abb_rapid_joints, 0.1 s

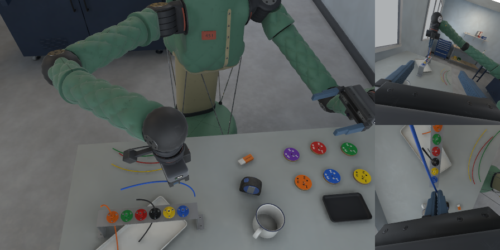R joints 108 48 -88 81 -79 105 -63, 868 -379 294, -1 4 -100, -99 -13 0, 3. L joints 58 22 -20 95 -69 74 -31, 821 66 354, -3 -100 -7, -100 2 8, 110. Torso joints 550. Camera 1207 -436 942, -60 17 -78, 27 96 0
T_ROB_R: MoveAbsJ [107.5,48.4,-88.4,81.0,-79.0,104.9,-62.7], vmax, fine, tool0;
T_ROB_R: g_MoveTo 3.3;
T_ROB_L: MoveAbsJ [57.8,22.2,-19.8,95.3,-69.2,73.9,-30.7], vmax, fine, tool0;
T_ROB_L: g_MoveTo 110.0;
Set_torso [549.5];

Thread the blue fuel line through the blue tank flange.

T_ROB_R: MoveAbsJ [107.9,46.3,-89.3,79.1,-81.4,105.3,-63.8], vmax, fine, tool0;
T_ROB_R: g_MoveTo 6.1;
T_ROB_L: MoveAbsJ [57.8,22.2,-19.8,95.4,-69.2,73.9,-30.6], vmax, fine, tool0;
